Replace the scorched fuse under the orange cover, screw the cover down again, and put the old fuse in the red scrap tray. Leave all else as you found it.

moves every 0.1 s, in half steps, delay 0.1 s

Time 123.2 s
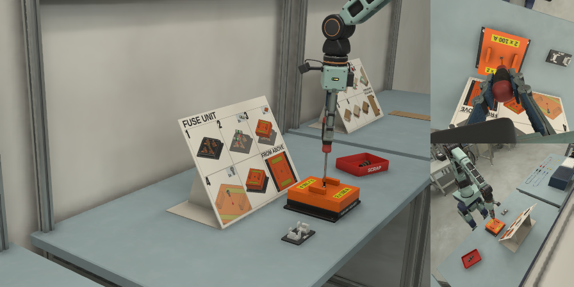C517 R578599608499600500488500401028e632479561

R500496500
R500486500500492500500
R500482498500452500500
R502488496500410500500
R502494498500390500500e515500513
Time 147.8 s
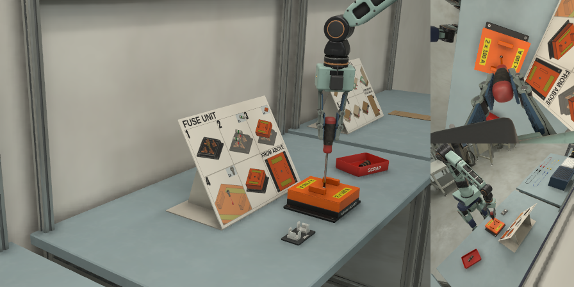C517 R579600609500600503400500508028e641481570

R502508498498614500500
R502508498498616500500
R504508496500616500500
R502508496500618500500
R502508496498618500500
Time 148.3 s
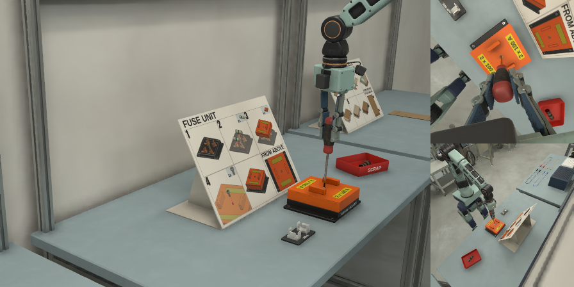C517 R579600609503600502452499588028e636480566

R502508496498618500500
R502508496500618500500e490502497
R500508496500620500500
R500508498498616500500
R500508498498618500500
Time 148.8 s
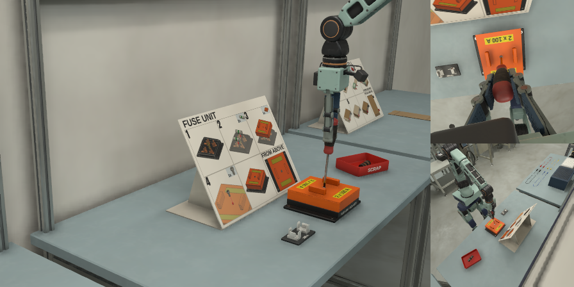C517 R579600608502600499557500582028e634480564

R498508498498620500500
R498508498498618500500
R498508498498616500500
R498508498500618500500
R498508500500618500500
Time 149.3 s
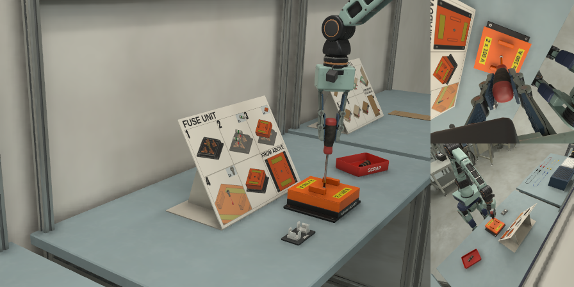C517 R578600608499600497599500486028e631479561

R500508502498612500500
R500508502498572500500
hold
hold
hold
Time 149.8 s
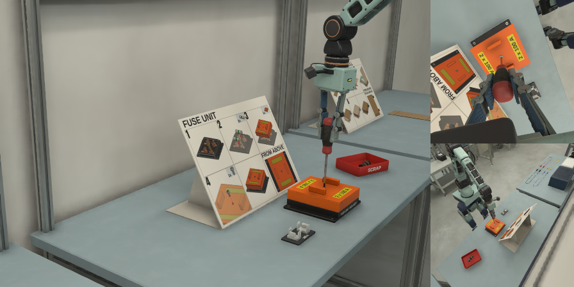C517 R578600608497600498564500423028e629479558

R502508500500524500500
R502508500500544500500
R502508500500552500500
R500508500498548500500
R500508500498530500500
